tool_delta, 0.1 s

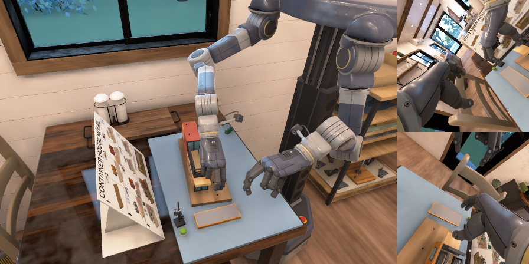R 60 627 582, -4 100 -3, 20 -2 -98, 67, tips 15 6 125, 24 87 126, 6 88 125, -10 40 66, -21 39 60. L 175 543 457, -32 90 -30, 92 37 13, 68, tips 15 -5 125, 24 -88 125, 6 -88 126, -10 -40 66, -22 -39 60. Base. Camera 787, 1 61 80, 100 -1 0

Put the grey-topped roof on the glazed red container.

R514537527502505491499t500500500i500500500r500500500l500500500 L500500500t500500500i500500500m500500500r500500500l500500500 B500500500
